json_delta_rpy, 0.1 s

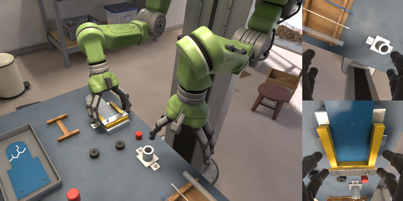R 361 -78 865, 6 37 -93, -99 16 0, 105, tips 18 -60 147, 18 60 147, -18 53 148, -18 -54 148. L 360 198 943, 0 0 -100, 23 -97 0, 126, tips 18 74 147, 18 -74 147, -18 -74 147, -18 74 147. Base. Camera 705 375 1377, -60 -50 -62, -67 74 5

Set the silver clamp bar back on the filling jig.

{"right": {"position": {"x": 1.1, "y": 2.3, "z": 3.4}, "rotation": {"roll": -3.0, "pitch": 0.1, "yaw": 0.0}, "grip": 0.82}}
